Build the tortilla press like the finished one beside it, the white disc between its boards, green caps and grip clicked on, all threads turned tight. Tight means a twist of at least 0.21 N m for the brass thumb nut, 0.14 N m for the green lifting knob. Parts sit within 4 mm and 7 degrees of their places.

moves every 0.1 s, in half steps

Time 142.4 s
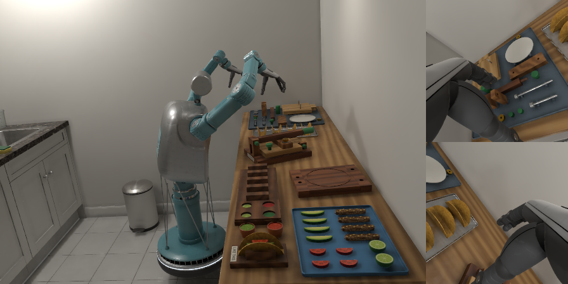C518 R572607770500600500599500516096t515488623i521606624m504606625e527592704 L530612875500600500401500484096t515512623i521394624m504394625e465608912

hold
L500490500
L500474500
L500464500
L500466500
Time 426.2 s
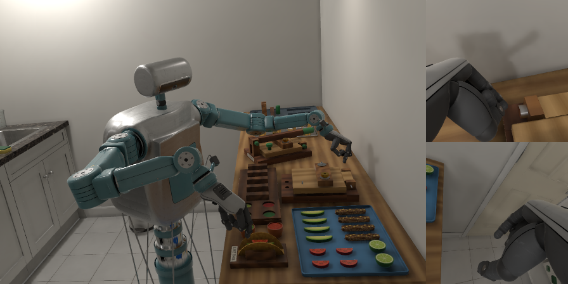C518 R501631463511599512571501429029t515517624i515577625m506543574e406598479 L623661630490583446401485496000t521456581i517452625m506456574e537627684

L500466503
L501480502
L500494500
hold
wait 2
Lt499500507i499491502m500501504
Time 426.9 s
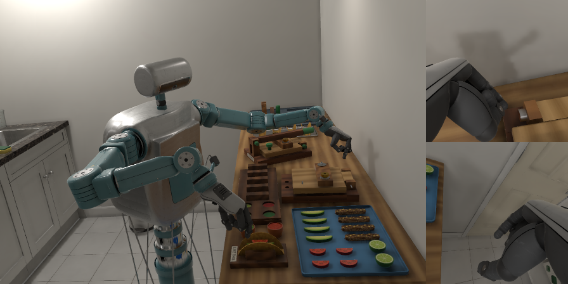C518 R501631463511599512571501429029t515517624i515577625m506543574e406598479 L623657630490583446401485496000t521456581i517452625m506456574e538625684

Lt498509529i500472505m499496523
Lt495533543i500457503m499477542
Lt495551535i505452499m500445545
Lt496547517i505468497m501446529
Lt498530500i504481495m501462509
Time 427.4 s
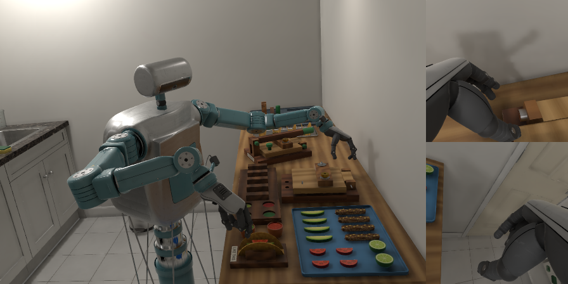C518 R501631463511599512571501429029t515517624i515577625m506543574e406598479 L623657630490583446401485496077t516500626i520402627m505412625e538625684

Li503492498m501481500
hold
Lt500502500
hold
L496498495502500499500t500491502i501506501m500504500
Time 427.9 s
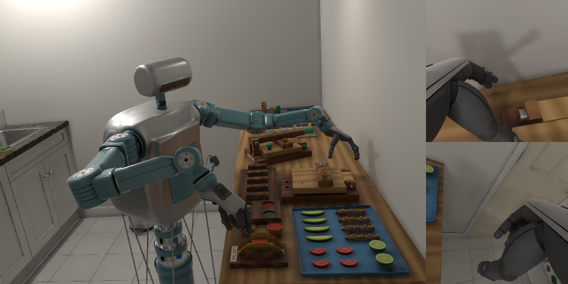C518 R501631463511599512571501429029t515517624i515577625m506543574e406598479 L623657630490583445401485496096t515512623i523395624m506394625e538625684

L483494478507504496500t500484502i500512501m500510500
L467488457516508494500t500484501i500514501m500512500
L450482434526512493500t500489500i500511500m500512500
L440478420532514491500t500491500i500511500m500512500e511490482
L435476411533514489500t500488500i500511500m500512500e515488468
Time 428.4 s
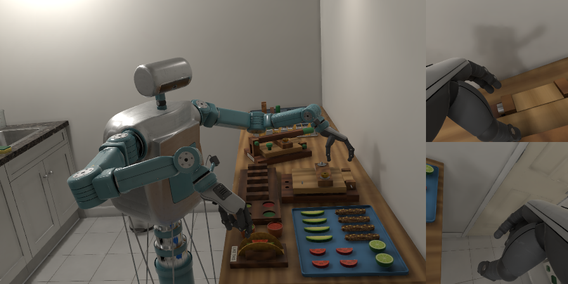C518 R501631463511599512571501429029t515517624i515577625m506543574e406598479 L613654617491592462400491501068t515494625i524412626m506409625e538624683

L434476409533516489500t500487500i500511500m500512500
L432476411533516489500i500510500m500512500
L434478412533516489500t500499500i500501500m500502500
L436480415532516491500i500501500m500501500
L445490426527514492500t500502500i500501500m500501500
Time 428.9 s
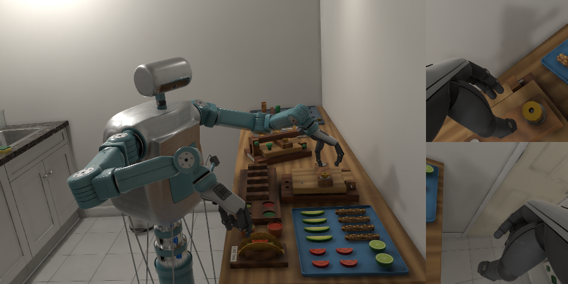C518 R501631463511599512571501429029t515517624i515577625m506543574e406598479 L596648595498600492401499514047t515483625i524422626m506421625e543622667

L467512457517508495500t500493499i500506499m500506499
L487528482t500497500i500503500m500503500
L499522498t500495499i500503499m500502499
L500508500t500501500i500499500m500501500
L500500500500500500500m500501500
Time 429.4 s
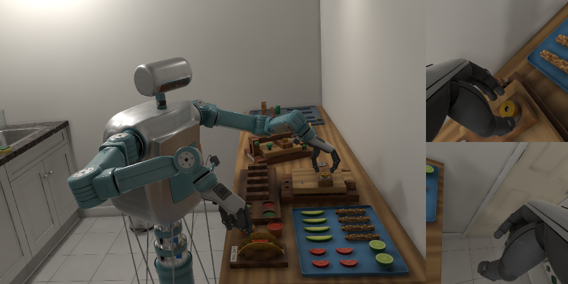C518 R501631463511599512571501429029t515517624i515577625m506543574e406598479 L592652590500600499402500517038t515479624i523427625m506425625e543623661

hold
L500502500t500499500i500501500m500502500
L498512501t500496500m500501500
L498522501t500499500i501500500
L498524501t500497500i500501500m500501500
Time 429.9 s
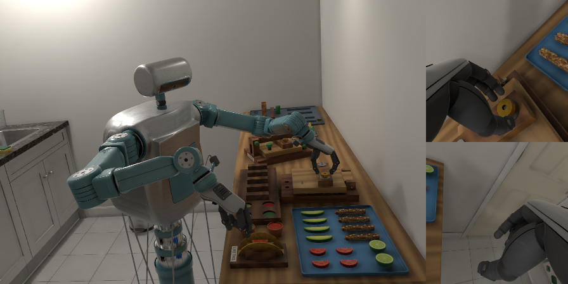C518 R501631463511599512571501429029t515517624i515577625m506543574e406598479 L591654590500600500402500517036t515478624i524427625m506427625e542625661

L500520500t500491498i500505499m500505499
L500510500t500499500i499500500m501500500
Lt500502500i500500501m500499500e503494503
Li500498501m500498501
hold
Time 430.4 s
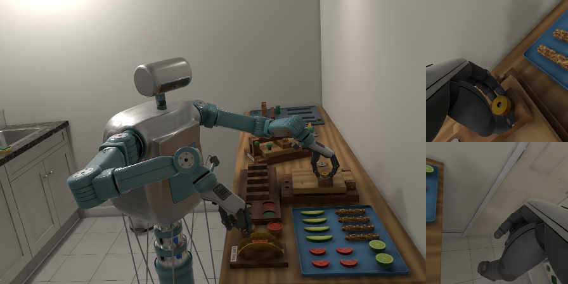C518 R501631463511599512571501429029t515517624i515577625m506543574e406598479 L591656590500600500402500517034t515477624i524428626m506428625e542625662

Lt500497501i500504500m500503501
Li500506500m500505500
Lt500495500i500506500m500505500
Lt500494500i500506500m500506500
Lt500494500i500502500m500506500
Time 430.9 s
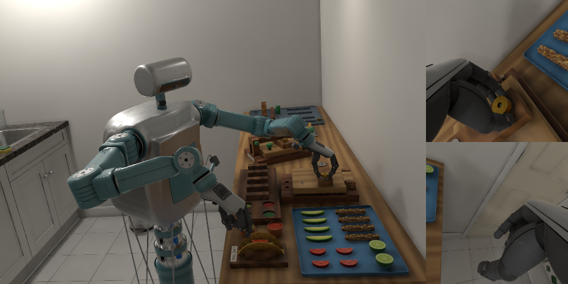C518 R501631463511599512571501429029t515517624i515577625m506543574e406598479 L591657590500600500402500517025t515473625i524433626m506432626e542625662

Lm500500499
Lt500494498i499505498m500504498
Lt501485495i499510497m500508496
Lt502477491i498515495m499513495
Lt502477491i498514496
Lt502477492i498514496m499512496
hold
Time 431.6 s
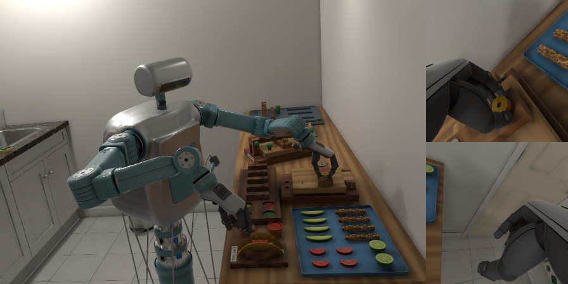C518 R501631463511599512571501429029t515517624i515577625m506543574e406598479 L591657590500600500402500517021t515470624i524435625m506434625e542625662

L500500500500512500500t503477492
L500500500500548500500
L500500500500582500500
L500500500500598500500
L499498498500588500500
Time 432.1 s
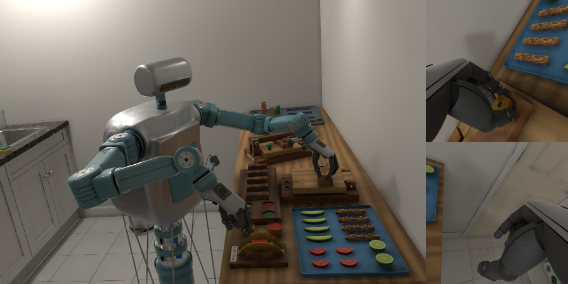C518 R501631463511599512571501429029t515517624i515577625m506543574e406598479 L592657590500600500422500562019t521469624i524434626m505437625e542624670

L499498496499552498500t495478492i497515495m501508497
Lt491478492
L496498495498504501500
Lt489478492m502506497
hold
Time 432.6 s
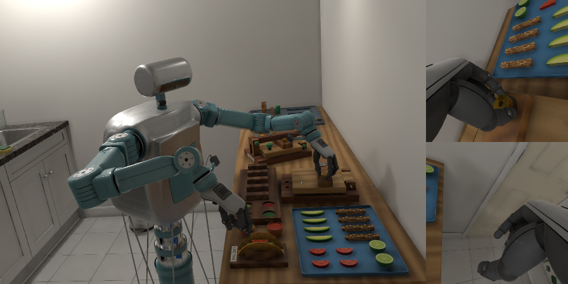C518 R501631463511599512571501429029t515517624i515577625m506543574e406598479 L592657590500600499438500578018t523469624i523434626m505439624e542623671

Lt494486495i499510497m501504498
Lt498496499i500503499m500501499
Lt500501500i500499500m499499500
Lt500501500m500498500
Lt499502500i499498500m500497500
Lt500502500i500497500m500498500
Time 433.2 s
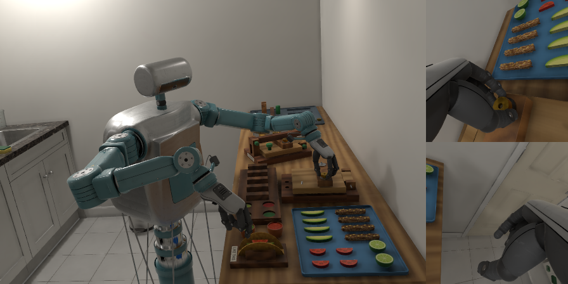C518 R501631463511599512571501429029t515517624i515577625m506543574e406598479 L591657590500600499438501579024t523473624i523432626m504435625e542623671

L500500500t498506500i500494500m500493500
Lt495508500i500494499m501489500
Lt494507500m502491500
Lt494504500i500498500m502496501
hold
